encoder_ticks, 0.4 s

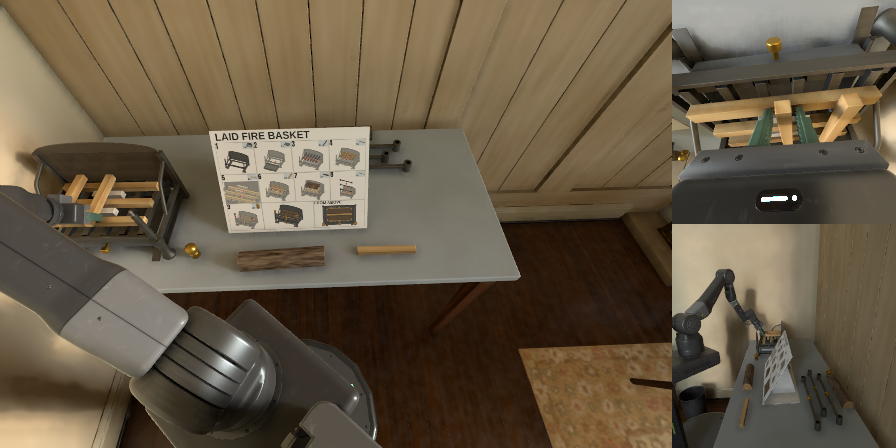R joints -10 60 87 -61 28 -66, 684 -18 126, 35 -36 -87, 76 65 4, 31. Torso joints 520. Base. Camera -123 -55 809, 34 -43 -83, -78 -62 0
1936,2729,3042,1355,2369,1297,31,520,0,0,2048

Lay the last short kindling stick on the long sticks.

1935,2692,3049,1402,2385,1244,31,521,0,0,2048
